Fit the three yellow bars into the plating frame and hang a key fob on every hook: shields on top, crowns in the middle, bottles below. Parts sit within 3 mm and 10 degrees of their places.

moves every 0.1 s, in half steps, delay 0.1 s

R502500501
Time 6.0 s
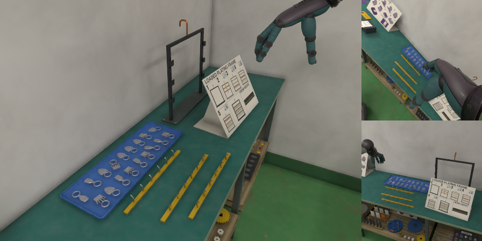C533 R560549395500600500403500524096t515488623i521606624m504606625r487607622l472604602e634514319

Rm500498500
Ri498500500m500481499r500489501l500498501
Ri496500500m500456485r500458494l502476507
Ri495500500m502445462r502437467l506446496
Rm502460457r503450448l507440468
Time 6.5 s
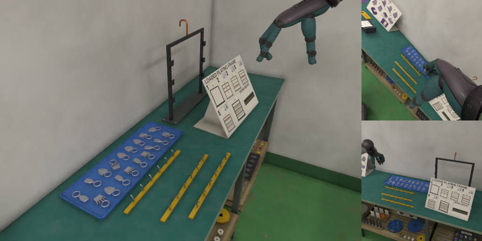C533 R560549395500600500403500524085t515488623i518605624m504571617r487576620l473588608e634514319

Ri498500500m502483470l505463455
Rl501490465
Rm500499494l500500486
Rm500500495r500501495l500501494
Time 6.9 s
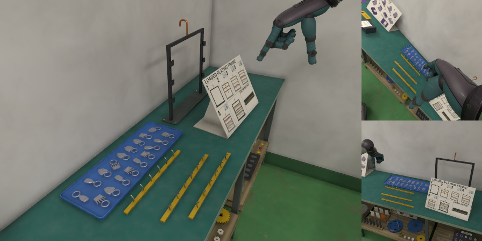C533 R560549395500600500403500524071t515488623i515605624m506543579r490539571l478539564e634514319

E510500
E536500
E568500
E593500
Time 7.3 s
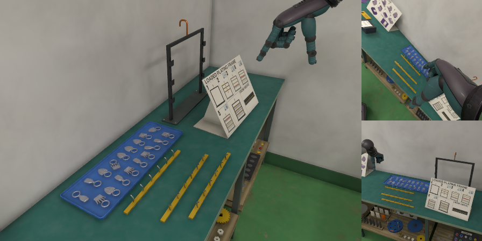C533 R560549395500600500403500524072t515488623i515606624m506543574r490540566l479539560e634514319

E599500
R501498498 E583500
E552500
hold
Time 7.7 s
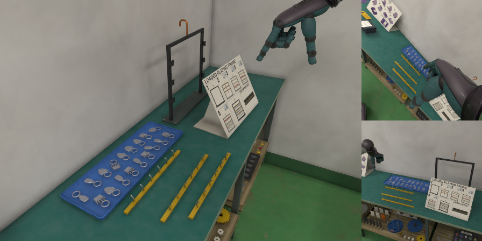C533 R560549395500600500403500524072t515488623i515606624m506543574r490540566l479539560e634514319

hold
hold
hold
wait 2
B501499499
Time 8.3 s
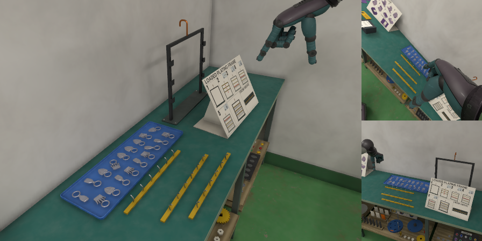C533 R560549395500600500403500524072t515488623i515606624m506543574r490540566l479539560e634514319

B505495497
B512487493
B521479488
B529471482
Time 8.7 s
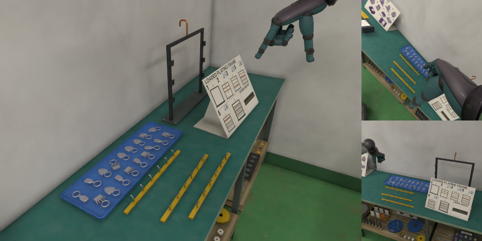C533 R560549398500600500403500524072t515488623i515606624m506543574r490540566l479539560e633514322

B535465478
B539459476
B543455474
B546452471
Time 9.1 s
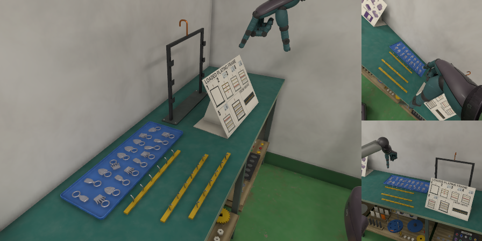C533 R554549425500600500405500531072t515488623i515606624m506543574r490540566l479539560e623514340

B547451470
B547451471
B545452472
B542455473
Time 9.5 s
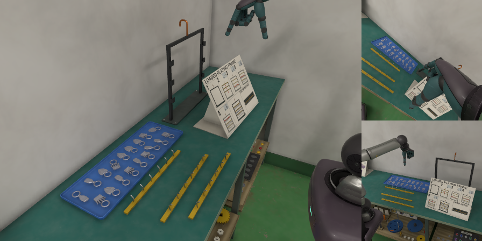C533 R550549458500600500408500539072t515488623i515606624m506543574r490540566l479539560e611514367

B538460476
B533466479
B527473483
B520480488
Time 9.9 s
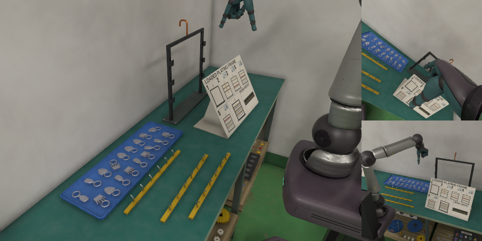C533 R549549485500600500411500545072t515488623i515606624m506543574r490540566l479539560e604514391

B512488493
hold
hold
hold
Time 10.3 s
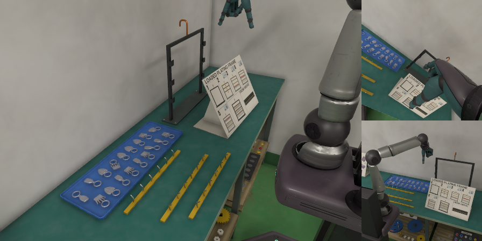C533 R549549491500600500412500547072t515488623i515606624m506543574r490540566l479539560e601514399

hold
hold
hold
hold
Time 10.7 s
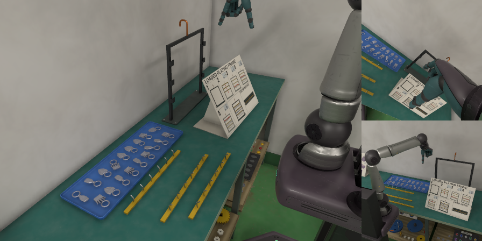C533 R549549491500600500412500547072t515488623i515606624m506543574r490540566l479539560e601514399

R497508500505500491500t500502501i500498501
R492520504510500480500t500512501i500489501
R479552507519500466500i500488501
R469586511526500454500t500513501i500488498
R456618514530500448500i500488488
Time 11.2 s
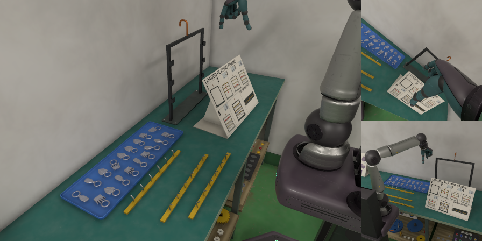C533 R548552492509599504412506547058t515496625i515595625m506543574r490540566l479539560e601514399

R448636515534498443500t500503498i501486483
R445646513536496444500t500506493i501489486
R441648510536494447500t500510485i501491494
R441650507535492449500t500510484i500497499
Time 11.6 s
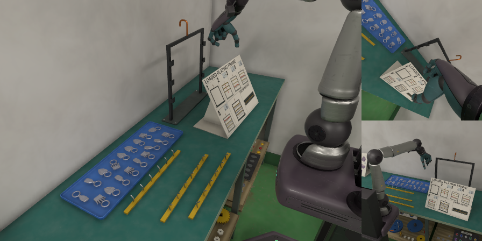C533 R543570495535592518416522550042t515504624i516579611m506543574r490540566l479539560e598514403

R439652503535490451500t501510488i500496499
R439652501535488451500t500503499
R440652499536486454500t500505501i502491497m500500498r500500498l500500498
R442650496536482454500t500503499i500499500m501500500r500500499l501500500
